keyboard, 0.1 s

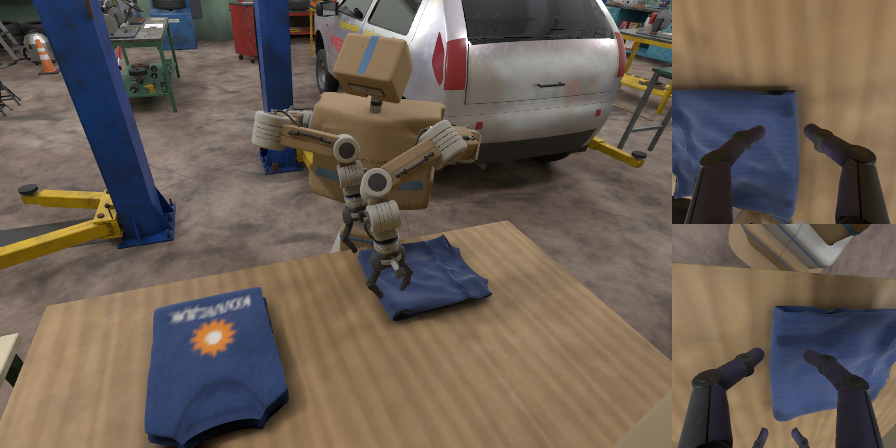R 100 711 869, 21 97 -9, 93 -18 31, 45, tips 0 -31 146, 0 31 147. L 160 710 686, 19 98 -1, -93 17 -31, 44, tips 0 31 146, 0 -29 147. Base. Camera 1574, 1 59 81, 100 -2 0

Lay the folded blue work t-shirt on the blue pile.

R> f2 L> f2
